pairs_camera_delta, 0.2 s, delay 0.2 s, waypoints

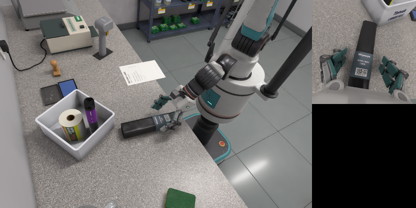R 18 58 838, -67 61 42, -33 -75 57, 104. Camera 732, 12 -63 -77

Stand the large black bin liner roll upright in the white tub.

position x=-7 y=+14 z=+13 rotation rx=+0.5 ry=+0.0 rz=+0.3 grip=-15
